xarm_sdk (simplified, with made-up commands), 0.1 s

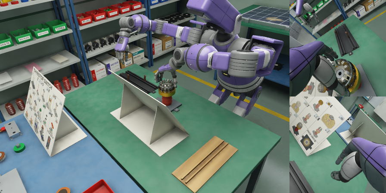R 436 -437 202, 0 0 -100, 91 42 0, 11, tips 15 29 124, 15 66 126, 7 44 74, -10 40 66. L 373 -139 151, 1 0 -100, -12 99 0, 89, tips 15 5 124, 21 -99 125, 4 -99 125, -13 -99 122. Base. Camera 1094 594 794, -49 -65 -58, -76 64 -7
right.set_servo_cartesian([436.3, -437.4, 202.3, -179.9, -0.3, 114.7])
right.set_gripper_position(98)
right.move_thumb(14.8, 28.7, 124.4)
right.move_index(15.4, 65.7, 125.8)
right.move_middle(6.5, 43.8, 74.1)
right.move_ring(-10.0, 40.4, 66.0)
left.set_servo_cartesian([372.7, -139.2, 151.0, -179.8, 0.3, -173.0])
left.set_gripper_position(790)
left.move_thumb(14.7, 5.1, 124.4)
left.move_index(21.1, -98.9, 125.3)
left.move_middle(4.2, -99.5, 125.0)
left.move_ring(-12.7, -99.3, 121.6)
base.move(0.0, 0.0, 0.0)

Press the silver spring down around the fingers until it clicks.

right.set_servo_cartesian([436.2, -437.4, 202.2, -179.9, -0.3, 114.7])
right.set_gripper_position(93)
right.move_thumb(14.7, 28.8, 124.4)
right.move_index(15.2, 65.8, 125.8)
right.move_middle(6.5, 43.9, 74.3)
right.move_ring(-9.9, 40.4, 65.5)
left.set_servo_cartesian([372.8, -139.2, 148.1, -179.8, 0.3, -173.0])
left.set_gripper_position(789)
left.move_thumb(14.9, 4.8, 124.3)
left.move_index(21.0, -99.1, 125.2)
left.move_middle(4.1, -99.4, 125.0)
left.move_ring(-12.7, -99.5, 121.5)
